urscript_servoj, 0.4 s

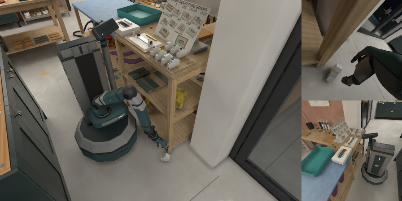R joints -33 50 117 -24 0, 484 290 189, 0 0 -100, 84 54 0, 38, tips 15 11 124, 15 83 126, 6 44 74. Torso joints 61. Base. Camera 1119 -213 1486, -61 39 -68, 56 82 -3
servoj([-0.5711, 0.8705, 2.0428, -0.4178, -0.0030])
rq_move(155)
set_thumb([0.015, 0.011, 0.124])
set_index([0.015, 0.083, 0.126])
set_middle([0.006, 0.044, 0.074])
set_torso([0.061])
set_base([0.000, 0.000, 0.0000])

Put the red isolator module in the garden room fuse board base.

servoj([-0.6411, 1.0500, 2.0136, -0.5667, 0.0030])
set_index([0.015, 0.084, 0.126])
set_middle([0.006, 0.044, 0.075])
